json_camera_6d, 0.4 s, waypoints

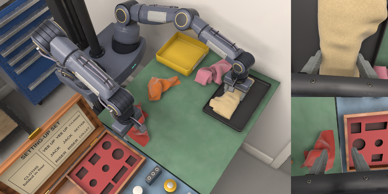R -56 137 1024, 11 55 83, -62 69 -38, 50. L 418 -15 1239, 11 55 83, -78 -47 42, 70. Camera 1091, -10 -55 -83
{"right": {"position": [-0.056, 0.137, 1.024], "rotation": [0.778, 0.475, -0.412, -0.619, 0.689, -0.376], "gripper": 0.050}, "left": {"position": [0.418, -0.015, 1.239], "rotation": [-0.618, 0.688, -0.379, -0.778, -0.469, 0.417], "gripper": 0.070}}

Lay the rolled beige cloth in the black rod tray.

{"right": {"position": [-0.057, 0.137, 1.024], "rotation": [0.778, 0.475, -0.412, -0.619, 0.689, -0.375], "gripper": 0.050}, "left": {"position": [0.411, -0.017, 1.248], "rotation": [-0.618, 0.688, -0.380, -0.779, -0.471, 0.414], "gripper": 0.060}}
